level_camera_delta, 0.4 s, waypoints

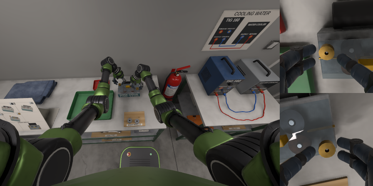R -24 760 543, 9 100 0, 100 -9 -3, 33, tips 0 -26 145, 12 25 147, -12 25 147. L -188 748 589, -9 100 1, 99 9 -12, 32, tips 0 25 145, 12 -24 147, -12 -24 147. Base. Head 0 57. Camera 1724, 0 84 54, 100 0 0

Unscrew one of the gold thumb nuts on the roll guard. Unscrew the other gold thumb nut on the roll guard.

R500503500500500501499t500500500i500500499m500500499 L499515500500500500501t500500500i500500499m500500499 B500500500 E499499
